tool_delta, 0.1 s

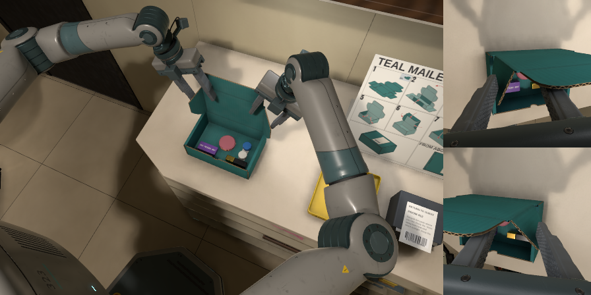R 55 746 464, -29 94 19, 80 34 -49, 60. L -122 746 546, 32 94 -10, 90 -34 -28, 61. Base. Camera 934, -8 89 44, 100 9 0

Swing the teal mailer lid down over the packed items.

R490468512500499497499 L491532511499500503499 B500500500
